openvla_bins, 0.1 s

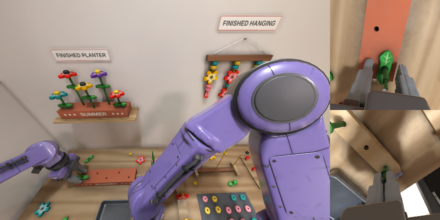R -52 388 410, 0 79 61, 88 29 -37, 6. L -404 314 525, 18 78 60, 4 61 -79, 36. Base. Camera 642, 0 -80 -60

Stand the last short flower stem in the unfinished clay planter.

127 120 123 128 128 128 0 128 118 121 128 128 128 98 128 128 128
